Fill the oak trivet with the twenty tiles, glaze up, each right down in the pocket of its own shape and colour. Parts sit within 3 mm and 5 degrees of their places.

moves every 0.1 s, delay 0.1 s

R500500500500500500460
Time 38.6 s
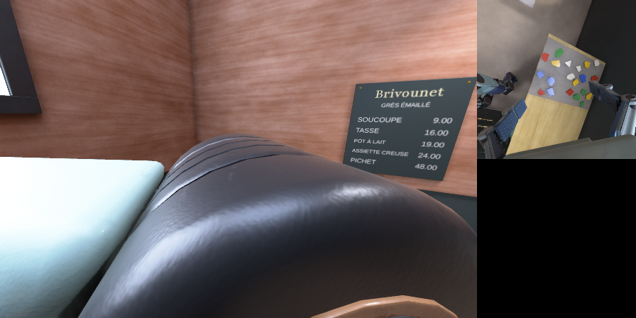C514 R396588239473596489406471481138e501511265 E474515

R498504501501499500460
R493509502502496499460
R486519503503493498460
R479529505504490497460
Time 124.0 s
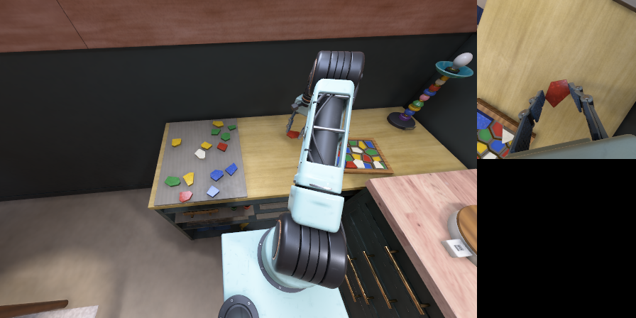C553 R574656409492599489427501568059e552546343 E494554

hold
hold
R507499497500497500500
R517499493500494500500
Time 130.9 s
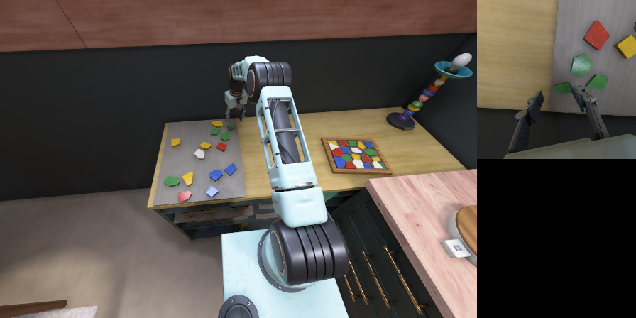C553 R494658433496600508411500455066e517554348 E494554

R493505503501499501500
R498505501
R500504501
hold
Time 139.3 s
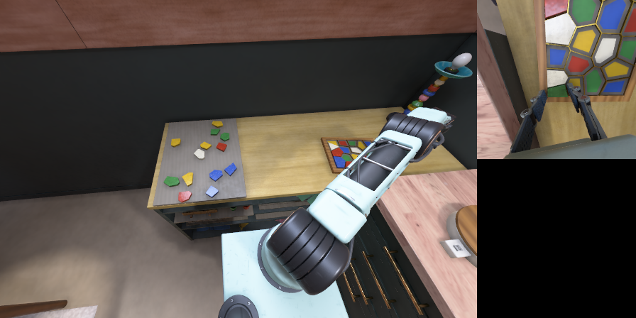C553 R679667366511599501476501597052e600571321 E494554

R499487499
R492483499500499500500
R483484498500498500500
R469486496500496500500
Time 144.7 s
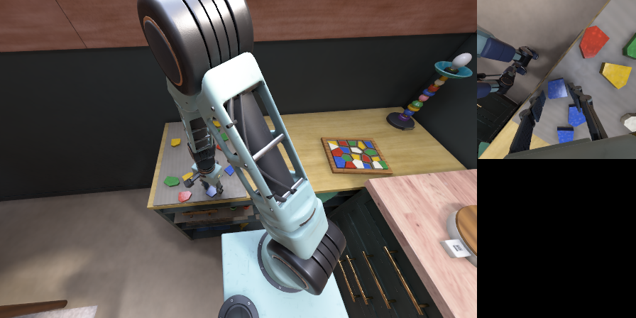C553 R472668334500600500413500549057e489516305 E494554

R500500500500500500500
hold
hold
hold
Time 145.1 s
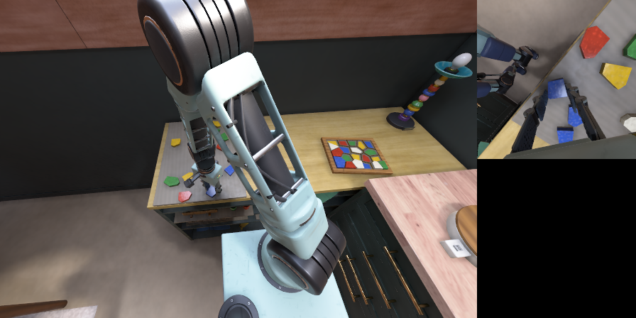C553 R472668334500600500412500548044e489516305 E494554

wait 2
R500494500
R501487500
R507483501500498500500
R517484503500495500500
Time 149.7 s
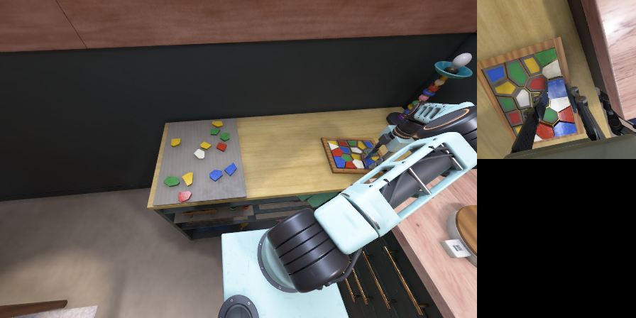C553 R659662367500600500496500400044e605557307 E494554

R500510500
R500508500
R500506500
R500504500
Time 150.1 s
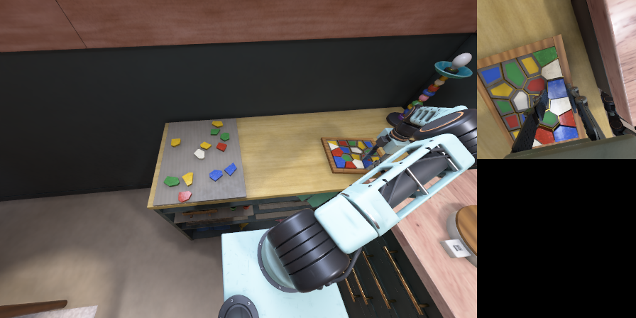C553 R658666368500600500496500400044e606559307 E494554

hold
hold
hold
R500500500500500500510
R500500500500500500506
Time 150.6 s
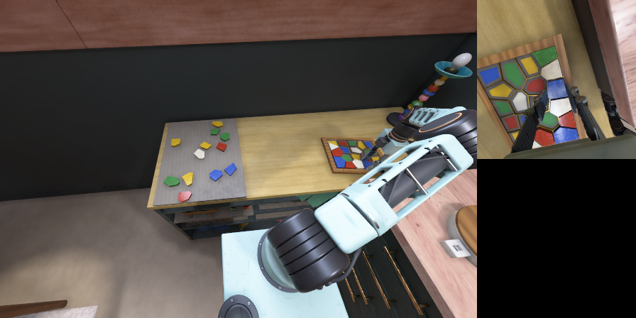C553 R658667368500600500496500400044e606560308 E494554

hold
hold
hold
hold
R500493500
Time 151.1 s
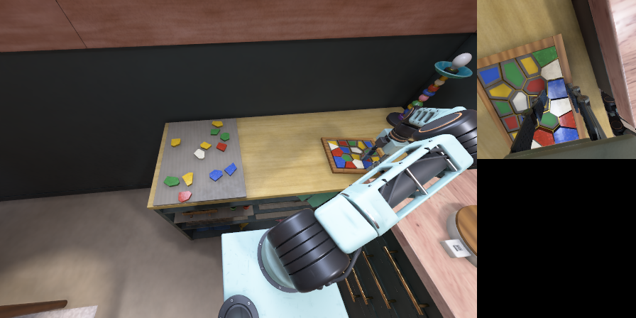C553 R658667368500600500496500400050e606560308 E494554

R499487500
R492483501
R483484502499499500500e495481495
R470486505
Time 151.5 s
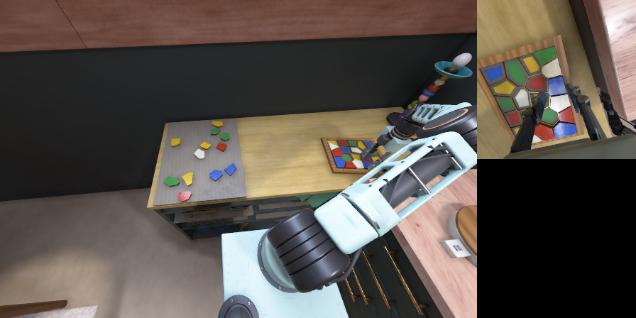C553 R657663368500600500496500400050e605556307 E494554

R458490507500499501500
R447494508500499502500
R441497509
R438499509500499502500
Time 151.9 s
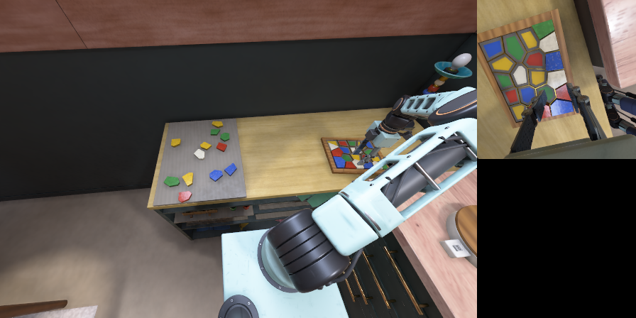C553 R640658370500600499498499400050e600544306 E494554

R439499509500499503500
R440500509
R440500509499499502500
R438500510499499502500
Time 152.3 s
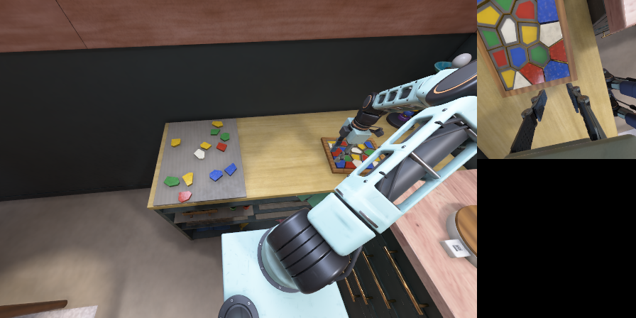C553 R614658374498600500499500400050e590534309 E494554

R439500509500499502500
R439500509500499502500
R438500509500499503500
R439500510
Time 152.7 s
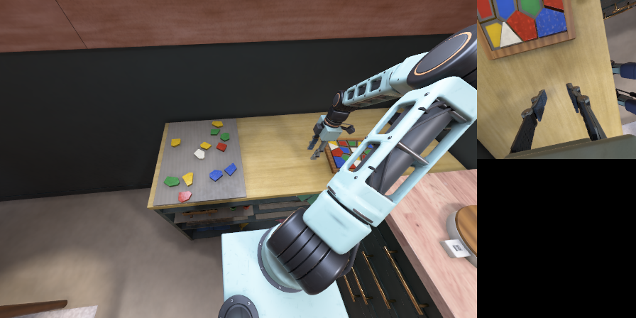C553 R587658379495600499500499400050e580529314 E494554

R439500509499499502500
R438499509499499502500
R439500509500499502500
R440500509500499502500
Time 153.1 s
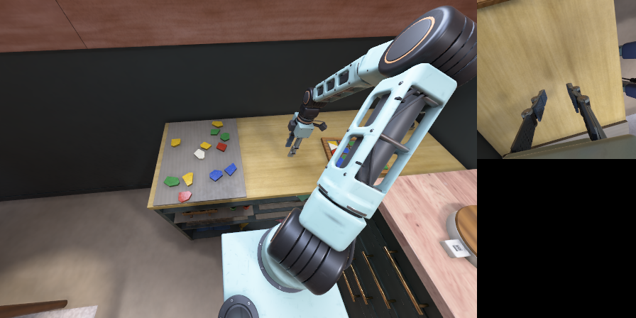C553 R560658383493600499502499400050e570526320 E494554

R439500509500499502500
R439500510500499502500
R440500509500499502500
R440500509500499502500
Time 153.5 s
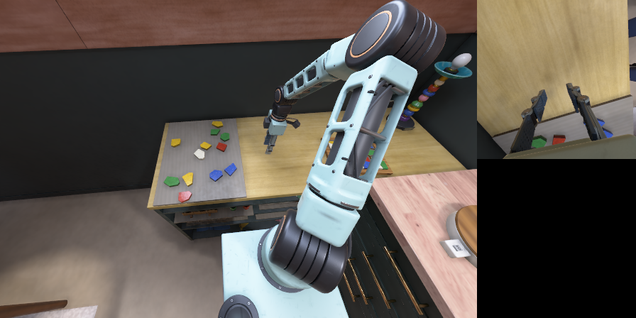C553 R533658387491600499503499400050e558526327 E494554

R439500509500499502500
R440499510501499502500e475509514
R439500509501499502500
R439500509500499502500
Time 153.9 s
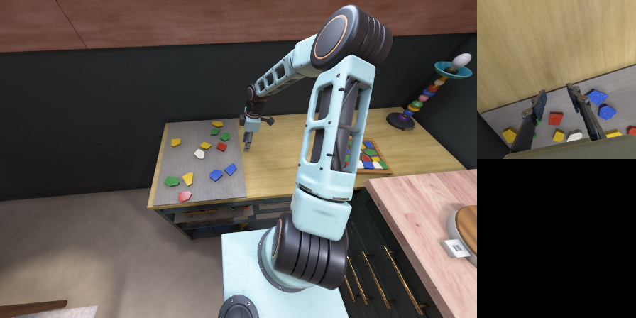C553 R507658391489599499505499400050e546529334 E494554

R439500509500499502500
R440500509
R439499509501500503500
R439500509501499503500
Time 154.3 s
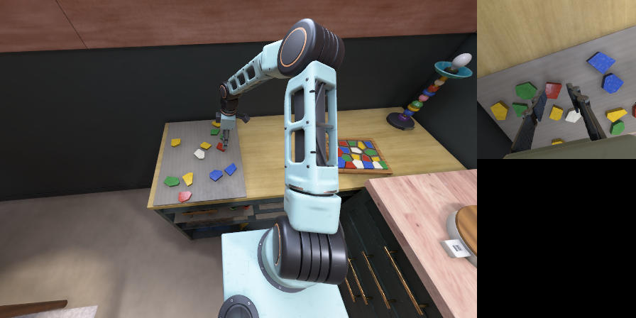C553 R480658395487599498506499400050e531535340 E494554

R439500510
R439500509500499502500
R439499509
R440499510501499502500
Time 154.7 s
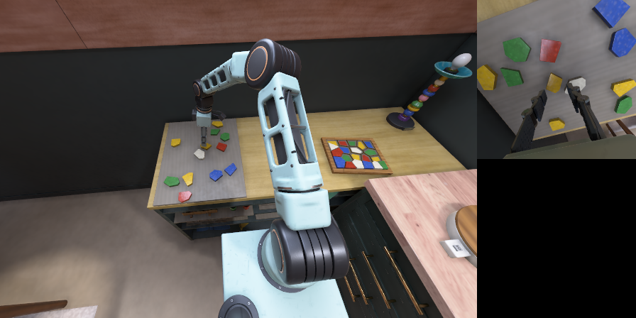C553 R453658399484599498507499400050e516544344 E494554

R440500510501499502500
R446502508501499502500
R454503507501500502500
R465504507501500502500
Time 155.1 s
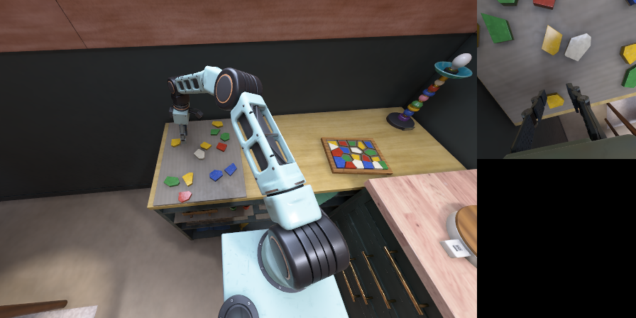C553 R428658403482598498509499400050e498559344 E494554

R475506506
R485508504
R492510501
R497509501500500501500
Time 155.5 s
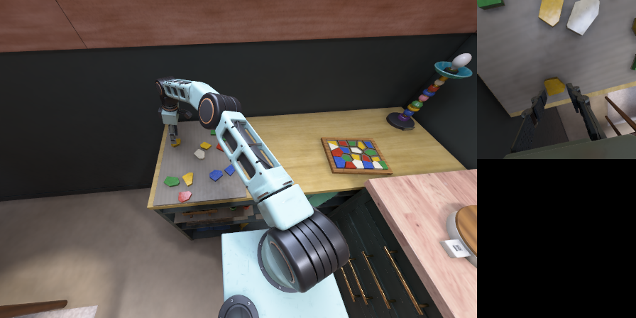C553 R416661405481598498509500400050e487572343 E494554

R499507501
hold
hold
hold
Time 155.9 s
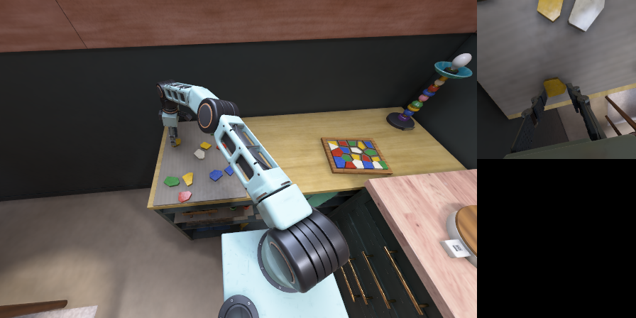C553 R415664405480598498509500400050e486575343 E494554

hold
R500506500500500500514
R500512501
R500513500
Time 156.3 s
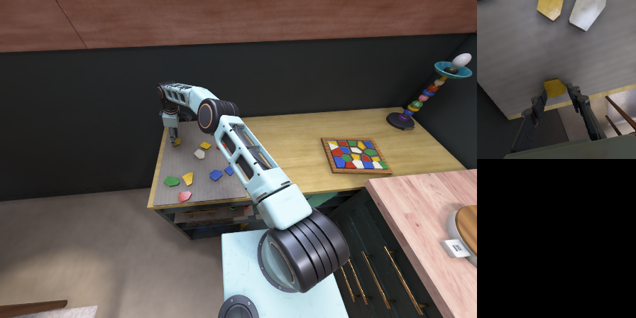C553 R415665405480598498509500400053e486575343 E494554

R500509500
R500505500
hold
hold
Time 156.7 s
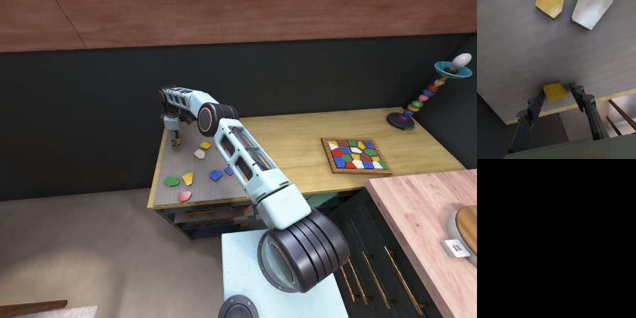C553 R415669405480598498509500400064e486578343 E494554

hold
R500500500501500500479
hold
hold
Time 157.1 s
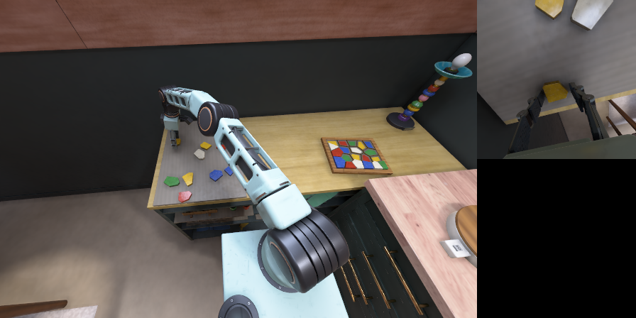C553 R415669405480598499509501400060e486578343 E494554

hold
hold
hold
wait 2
R500492500
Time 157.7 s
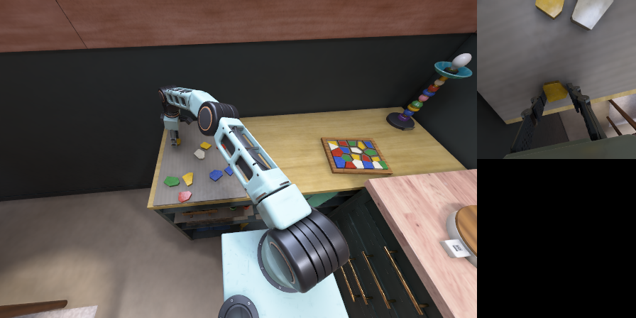C553 R415669405480598499509501400052e486577343 E494554

R502484500
R508478499500502500500
R517478498499504500500
R531482497499507499500
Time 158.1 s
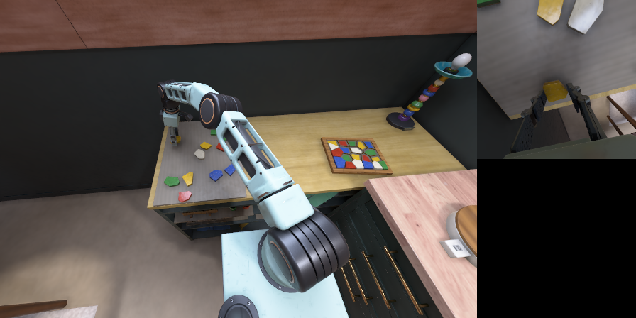C553 R417662405480598500507501400052e488571343 E494554

R543488496498510498500
R553493494498513498500
R560496493498514498500
R563498493498515498500e539466496
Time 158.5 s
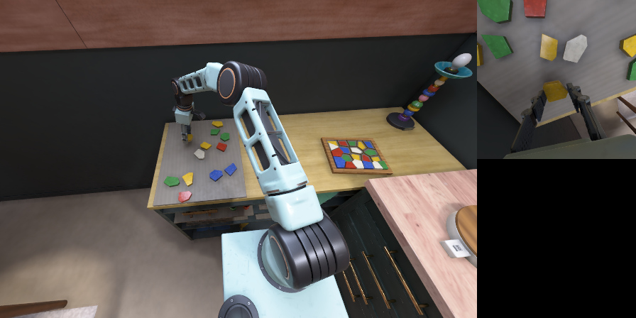C553 R437657403482598501490500400052e502553344 E494554

R564500493498515497500e536471494
R563500493498515497500
R562500493499515498500
R563500493499515498500
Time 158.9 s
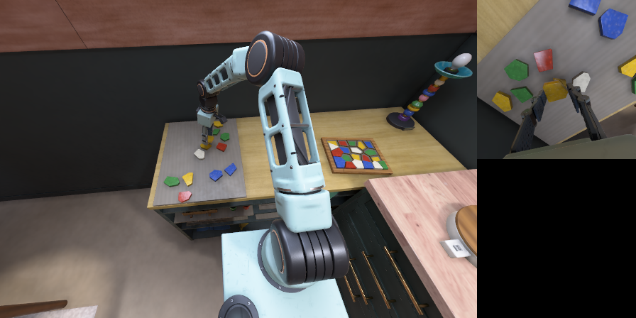C553 R464657400485599503468498405052e518539341 E494554

R564500493499515498500
R563500493499515498500
R562500494499515498500
R563500494499515498500
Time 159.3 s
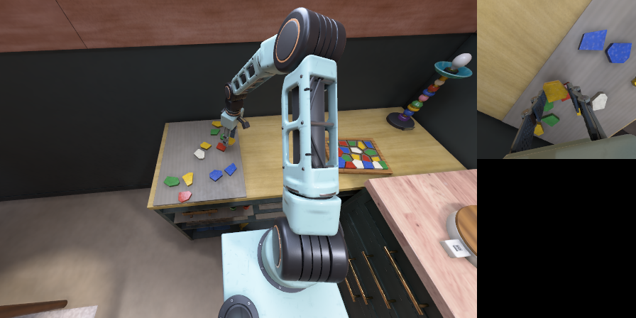C553 R492657397488599506447499415052e530529335 E494554

R563501494499515498500
R562500493500515498500
R563500494500515498500
R564500493500515499500
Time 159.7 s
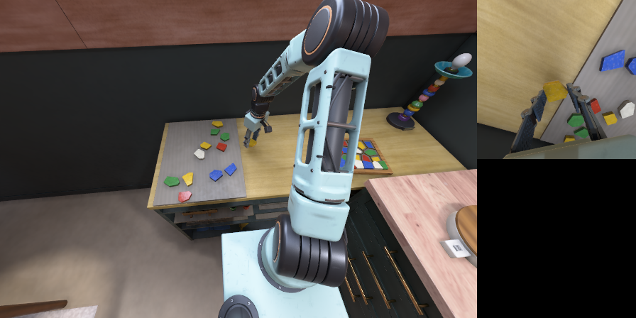C553 R519657394492599508429500430052e540524330 E494554

R562500494500515499500
R563500494500515498500
R562500494501515499500
R563500494501515499500
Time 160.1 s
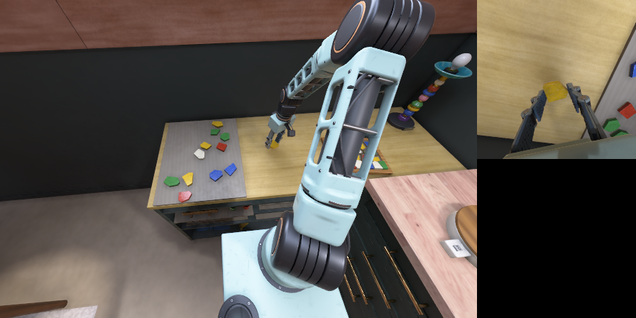C553 R547657391495599510415501447052e551522326 E494554

R563500493501515499500
R562500494501515499500
R563500494501516499500
R563500494501516499500
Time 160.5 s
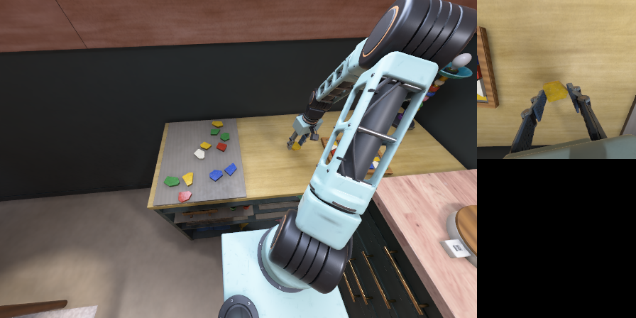C553 R574657388498599512405502468052e561523322 E494554

R563500493502515499500
R562499494502515500500
R563499494502515500500
R563500494502515500500
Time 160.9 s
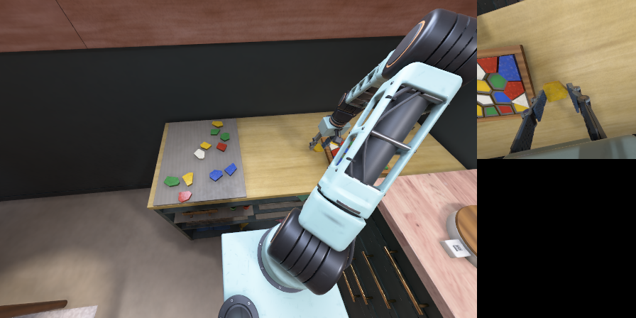C553 R602657386501599514400503491052e572526319 E494554

R563500493502515499500
R562500494503515499500
R561500494503515500500
R555501495503513500500
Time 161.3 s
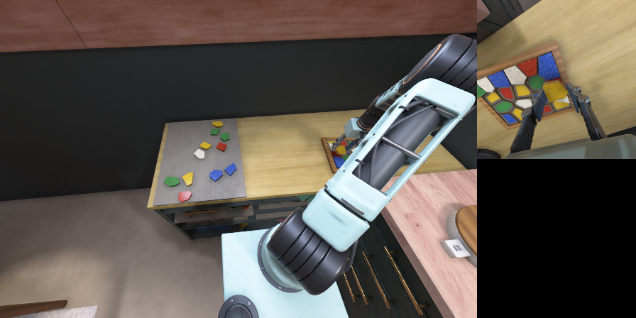C553 R629657383505599516401503514052e582533316 E494554

R549502495502511500500
R536504496502509500500
R526506497501507499500
R515508499501504499500
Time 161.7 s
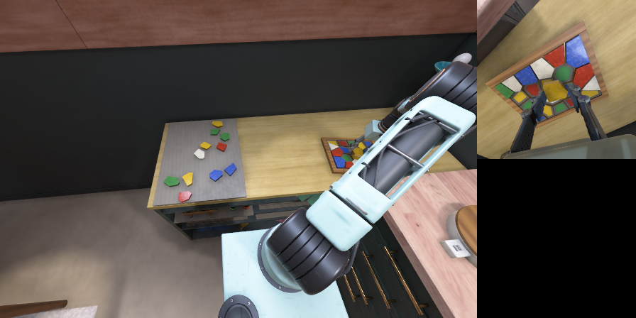C553 R648659381507598518405501530052e591541315 E494554

R507508500
R502508500
R500506500
hold
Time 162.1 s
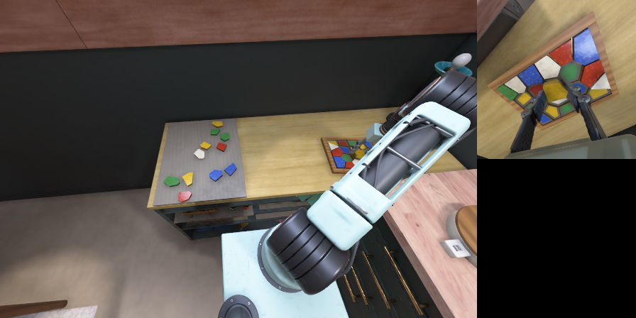C553 R651662380508598519405501532052e593545315 E494554

R500501500
hold
hold
R500504500
R500508500
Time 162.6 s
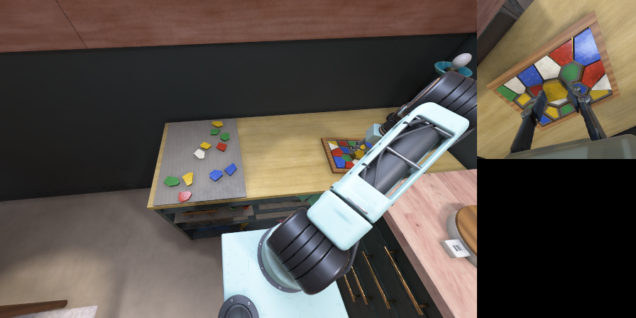C553 R651663380508598519405501532052e594545315 E494554

R500510500
R500507500
R500505499
R500504499
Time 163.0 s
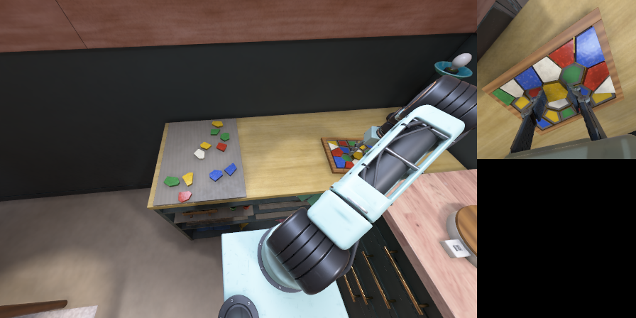C553 R651667380508598519405501532052e594548316 E494554

hold
hold
R500500500500500500510
R500500500500500500506
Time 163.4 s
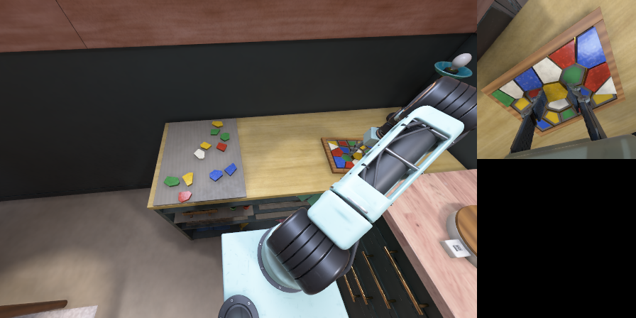C553 R651667380508598519405501532052e595548316 E494554

hold
hold
hold
hold
R499494500
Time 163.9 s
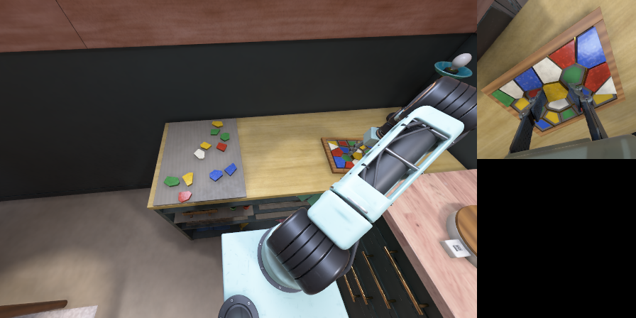C553 R651667380508598519405501532058e595548316 E494554

R498487500
R492483499499501500500
R483483498
R470486496499502501500
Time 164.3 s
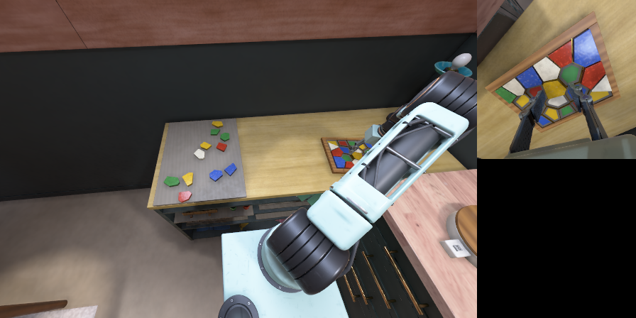C553 R650663380508598518405502532058e593545316 E494554

R458490494499503501500
R448494493498504501500
R441497491498505502500
R438499491498505502500
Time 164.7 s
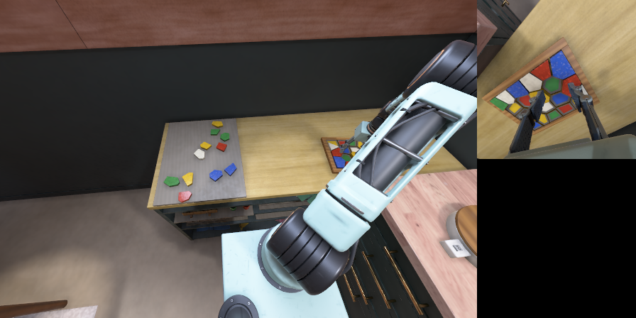C553 R633658378508598517407501536058e583532315 E494554

R439500490498505502500
R438501491498504502500
R437501491498504502500
R439500491498505502500
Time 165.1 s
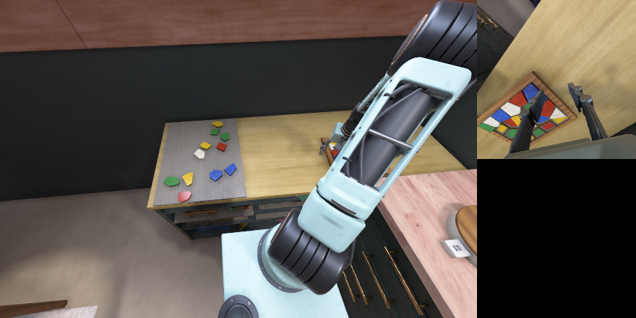C553 R606658374507599515410500543058e568522316 E494554

R438500491497505502500
R439500491497504502500
R439500491498504502500
R440500491498505502500
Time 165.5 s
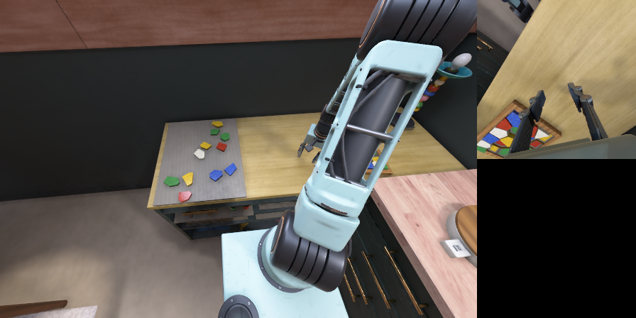C553 R579658370506599511413499550058e552515317 E494554

R439501491498505502500
R437501491498504502500
R438500490498504502500
R439500491498505502500
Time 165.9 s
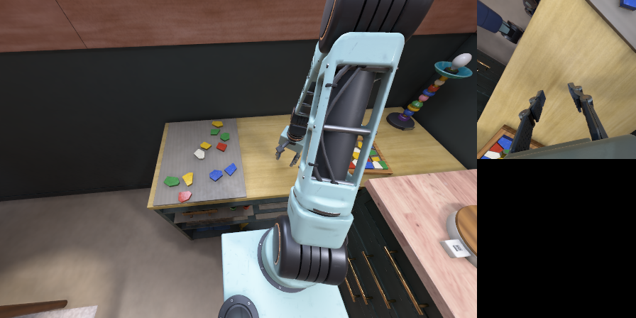C553 R552658366505599509417499556058e536512317 E494554

R439500491497505502500
R438500491498504502500e469500494
R438500491498504501500e469500493
R439500491498505501500e468502493
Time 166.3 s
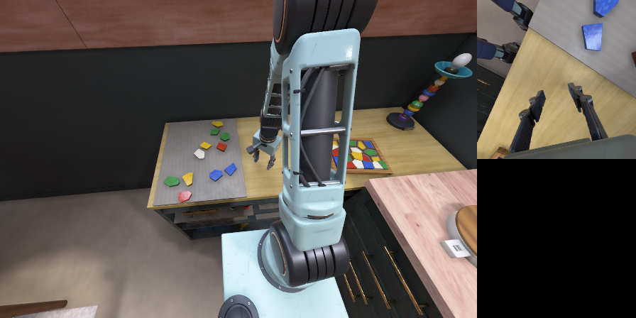C553 R525658362503600506421499562058e520511315 E494554

R439500491498505502500e469503493
R438500491498504502500
R440500491498504502500
R444501492498504502500
